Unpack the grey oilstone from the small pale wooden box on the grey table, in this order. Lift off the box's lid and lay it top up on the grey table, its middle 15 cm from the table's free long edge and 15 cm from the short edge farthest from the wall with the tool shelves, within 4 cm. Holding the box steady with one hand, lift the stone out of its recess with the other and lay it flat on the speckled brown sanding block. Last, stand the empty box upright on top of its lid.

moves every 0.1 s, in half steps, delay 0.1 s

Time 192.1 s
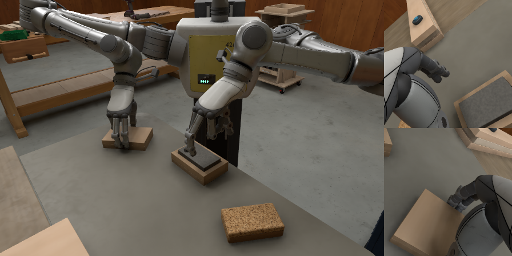C530 R450606423500600500483500402080t511503634i526599636m507599635r489547560e380527483 L509585384500600499577501564104t509510633i526388635m507387635r489457571e616556405

Rt499519499i499491500m500491499 Lt500497501i500502501m500501500
R501500502t499508500i500496500m500496500 Lt501494501i500505501m500505500
Rt500499500i500501500m499500500 Lt501491500i500508500m500508500
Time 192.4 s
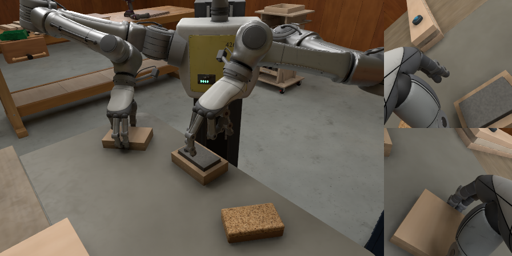C530 R450606423500600500483500402081t511503634i526599636m507599635r489547560e379527483 L509585384500600499577501564101t509507634i526391636m506389635r489457571e616556405

R503500501m500501500 Lt502490500i500508499m500510500
Ri500501500m500501500 Lt502491500i500506499m500510500
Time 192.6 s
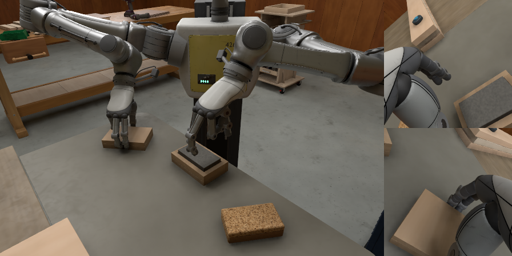C530 R450606423500600500483500402084t510501634i526600636m507600635r489547560e379527483 L509585384500600499577501564087t510500634i526398636m506396635r489457571e616556405

R503500501t500500501i500501500m500501500 Lt502490500i500506499m500510500
R501498502t500499500i500502500m500502500 Lt502490500i500508500m500510500
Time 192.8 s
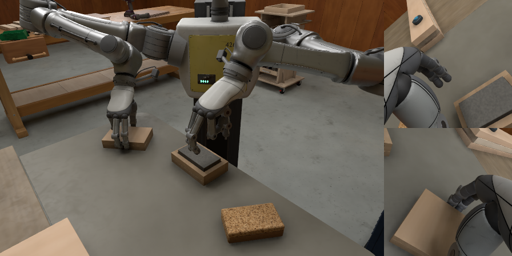C530 R450607423500600500483500402084t510501634i526601636m507601635r489547560e380527482 L509585384500600499577501564076t511494634i526401636m506402635r489457571e616556405

R501474504t499494500i500506500m500506500r500499502 Lt501496500i500509500m500505500
R503446503t499492500i500508500m500508500r500497506 Lt501496500i500505500m500505500
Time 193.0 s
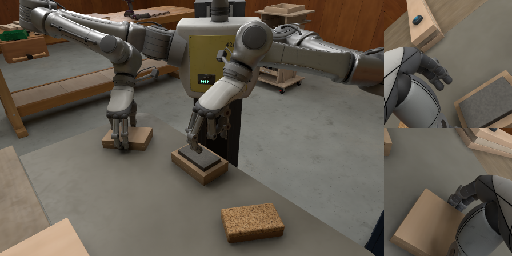C530 R450605423500600501483500402089t510499634i526604636m507603635r489547561e379526484 L509585384500600499577501564066t512489634i526407635m506408635r489457571e616556405

R514426497496506495500r500497507 Lt500501500i500499500m501500500
R527422491494512489500i499502500r500498507e511472501 Lt500495500i500501500m500503500
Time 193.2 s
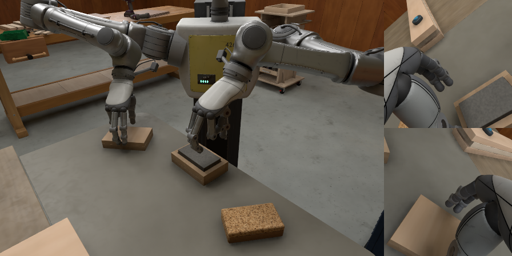C530 R451597423501600499481500402101t509493634i526609636m507609635r489544566e379524486 L509585384500600499577501564064t512488634i526408635m507409635r489457571e616556405

R540446482491520484500r500499505 Lt500501500i500501500m500501500
R552478478487524479500r500500503 Lt500499500i500501500
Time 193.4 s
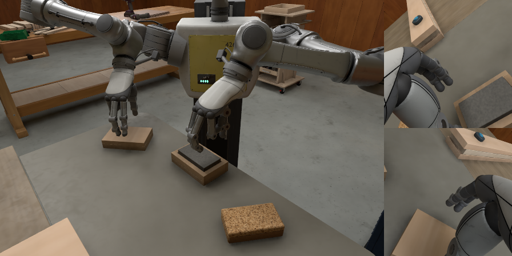C530 R455591421506600496475498403101t509493634i526610636m507609635r489543569e381521484 L509585384500600499577501564061t512487634i526409635m507410635r489457571e616556405

R558502477486526477500r500500502 Lt500491499i500505500m500505499r500499498
R558506477486526477500 Lt500499500i500502500m500501500r500499500
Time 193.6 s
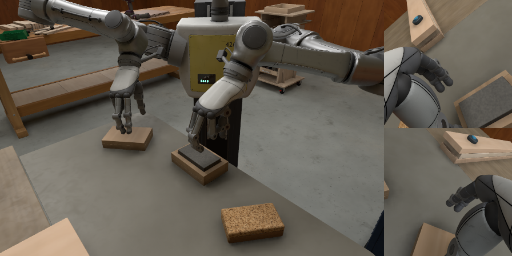C530 R459591419512599491467496406101t509492634i525609636m507609635r489543570e382521481 L509585384500600499577501564061t512487634i526409635m507410635r489457571e616556405

R547504482489522480500 Lr500500501
R534502489491516486500
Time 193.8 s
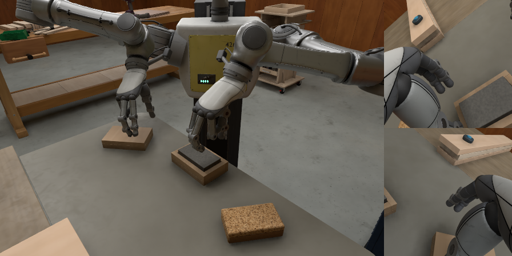C530 R466592416520597485457495410101t509492634i525609636m507609635r489543571e387520469 L509585384500600499577501564057t513485634i526412635m507412635r489456571e615556405

R527500493494512489500
R527502493495510491500e512528454
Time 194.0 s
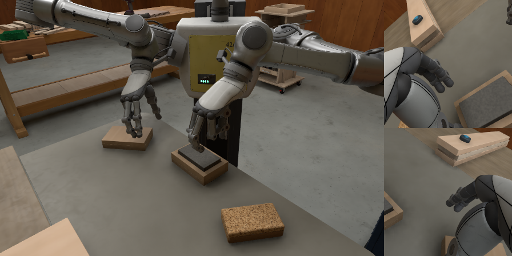C530 R469592415523595481453494412101t509492634i525609636m507609635r489543571e389520465 L509585384500600499577501564059t513486634i526411635m507411635r489457572e616556405

R527502491495510491500e498586444
R534504487491516486500e501646420
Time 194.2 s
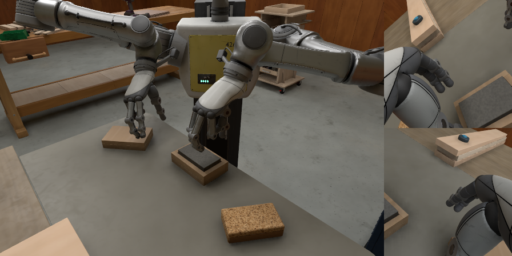C530 R472592414526594479449494414101t509492634i525609636m507609635r489543571e389527459 L509585384500600499577501564059t513486634i526411635m507411635r489457572e616556405

R542506482487524481500e522660402
R552508480486526477500e549614406
